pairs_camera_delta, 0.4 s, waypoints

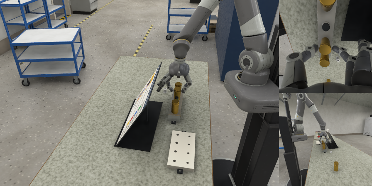R 222 -24 1408, 1 84 54, -97 -11 20, 45, tips 0 -35 176, 30 107 170, 0 33 178, -30 113 167. Base. Camera 854, -2 -84 -54

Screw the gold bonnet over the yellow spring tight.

position x=+0 y=+1 z=-1 rotation rx=-0.7 ry=-37.9 rz=-24.3 grip=+1 thumb thumb_x=+0 thumb_y=+0 thumb_z=+0 index index_x=+0 index_y=+17 index_z=-13 middle middle_x=+0 middle_y=-1 middle_z=+0 ring ring_x=+0 ring_y=+9 ring_z=-8 | base forward=+0 left=+0 turn_left=+0.0
